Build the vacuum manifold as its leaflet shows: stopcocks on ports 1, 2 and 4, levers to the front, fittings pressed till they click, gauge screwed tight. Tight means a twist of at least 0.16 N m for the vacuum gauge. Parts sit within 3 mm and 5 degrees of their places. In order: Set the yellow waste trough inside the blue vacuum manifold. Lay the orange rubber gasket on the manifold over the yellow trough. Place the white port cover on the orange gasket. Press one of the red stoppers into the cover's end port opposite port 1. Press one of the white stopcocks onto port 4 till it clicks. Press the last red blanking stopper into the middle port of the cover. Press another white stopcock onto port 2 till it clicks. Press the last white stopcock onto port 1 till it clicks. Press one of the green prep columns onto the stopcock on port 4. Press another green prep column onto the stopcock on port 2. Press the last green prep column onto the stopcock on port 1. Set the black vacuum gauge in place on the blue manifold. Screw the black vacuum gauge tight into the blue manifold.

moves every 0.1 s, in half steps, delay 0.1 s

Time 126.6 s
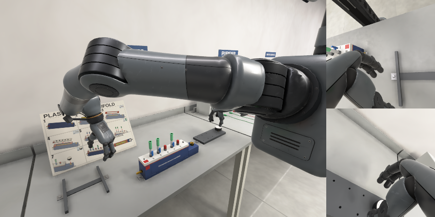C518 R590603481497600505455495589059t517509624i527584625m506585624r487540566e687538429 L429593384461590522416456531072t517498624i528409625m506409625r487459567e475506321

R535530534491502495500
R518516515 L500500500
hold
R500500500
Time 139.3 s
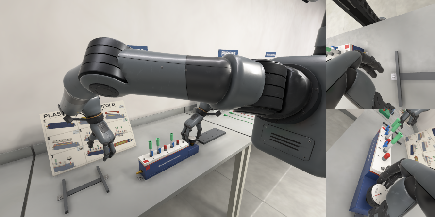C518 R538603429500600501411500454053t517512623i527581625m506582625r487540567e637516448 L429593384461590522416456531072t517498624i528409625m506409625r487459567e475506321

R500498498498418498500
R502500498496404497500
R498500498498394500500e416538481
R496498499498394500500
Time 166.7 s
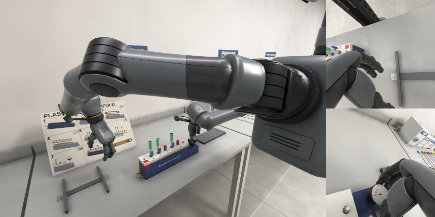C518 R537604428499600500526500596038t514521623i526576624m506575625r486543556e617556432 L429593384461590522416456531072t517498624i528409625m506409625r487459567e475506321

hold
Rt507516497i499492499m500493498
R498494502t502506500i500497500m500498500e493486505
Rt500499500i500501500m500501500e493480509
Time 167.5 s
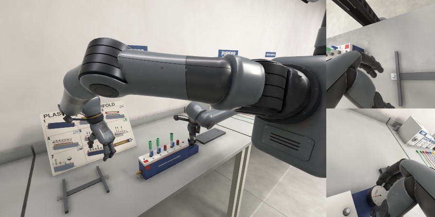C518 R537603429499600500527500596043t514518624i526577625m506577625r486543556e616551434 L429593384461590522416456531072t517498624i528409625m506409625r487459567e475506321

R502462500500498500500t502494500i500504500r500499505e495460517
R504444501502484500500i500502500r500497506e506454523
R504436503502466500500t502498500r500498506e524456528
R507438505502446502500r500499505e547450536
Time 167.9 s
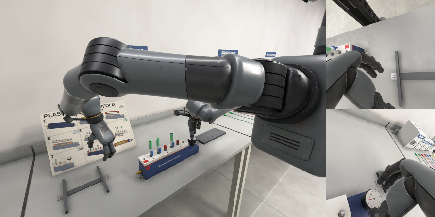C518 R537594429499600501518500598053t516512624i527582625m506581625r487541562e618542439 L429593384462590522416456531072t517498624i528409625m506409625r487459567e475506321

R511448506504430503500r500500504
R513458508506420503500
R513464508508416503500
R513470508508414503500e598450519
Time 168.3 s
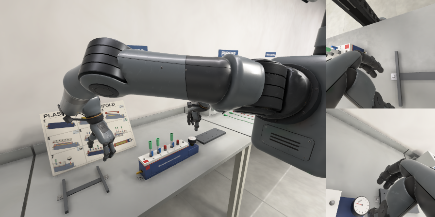C518 R539583430496600503466496594053t517512624i527582625m506582625r487540566e634531446 L429593384462590522416456531072t517498624i528409625m506409625r487459567e475506321

R513474508508414501500
R513476508508416499500
R513480510510416500500e582458495
R515482510510414500500e572448491 Le500496502
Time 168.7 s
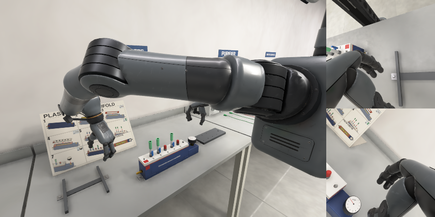C518 R542577432492599507416490554053t517512624i527582625m506582625r487540566e654521447 L429593384462590522416456531072t517498624i528409625m506409625r487459567e475506321

R517484511510416500500e556438489
R515486510510422500500
R512486512510430498500
R510490512509442497500
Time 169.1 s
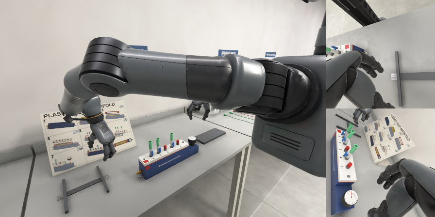C518 R545574434488599510401488495053t517512624i527582625m506582625r487540566e662508445 L429593384461590522416456531072t517498624i528409625m506409625r487459567e475506321

R509492509507452497500
R509494507507462497500
R509494507507464497500
R511494508507460497500
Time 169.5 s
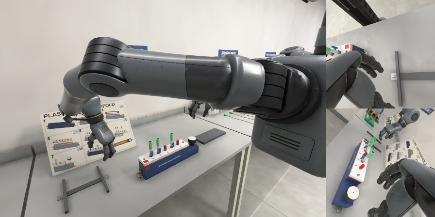C518 R547572435485598512408491462053t517512624i527582625m506582625r487540566e661500444 L429593384461590522416456531072t517498624i528409625m506409625r487459567e475506321

R513492508509456497500
R515494510509456497500
R518494513507462497500
R527498520505476497500
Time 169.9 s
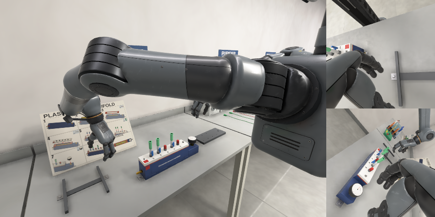C518 R550570438483598513424495435053t517512624i527582625m506582625r487540566e660503444 L429593384461590522416456531072t517498624i528409625m506409625r487459567e475506321

R536506526502490498500
R533518521
R522526516
R511520508
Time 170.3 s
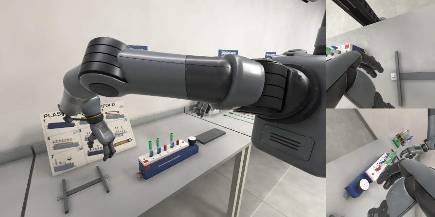C518 R556573442482598513430497429053t517512624i527582625m506582625r487540566e665505443 L429593384461590522416456531072t517498624i528409625m506409625r487459567e475506321

hold
hold
hold
hold
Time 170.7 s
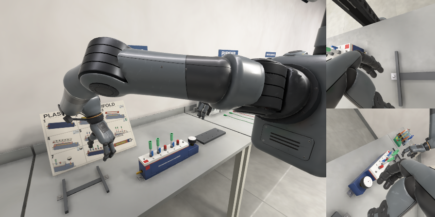C518 R557574443483598513430497429053t517512624i527582625m506582625r487540566e665505443 L429593384462590522416456531072t517498624i528409625m506409625r487459567e475506321

hold
hold
hold
hold
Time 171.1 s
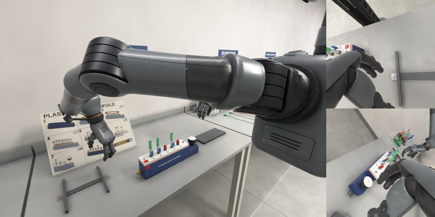C518 R557574443483598513430497429053t517512624i527582625m506582625r487540566e665505443 L429593384461590522416456531072t517498624i528409625m506409625r487459567e475506321

hold
R500500500
hold
hold
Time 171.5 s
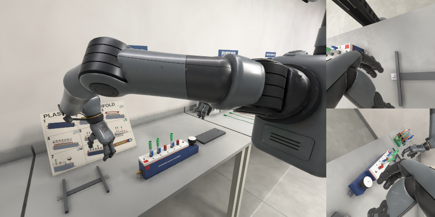C518 R557574443483598513430497429053t517512624i527582625m506582625r487540566e665505443 L429593384461590522416456531072t517498624i528409625m506409625r487459567e475506321

hold
hold
hold
hold
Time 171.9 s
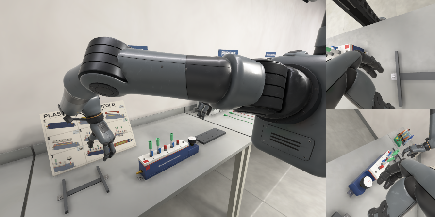C518 R557574443483598513430497429053t517512624i527582625m506582625r487540566e665505443 L429593384461590522416456531072t517498624i528409625m506409625r487459567e475506321

done
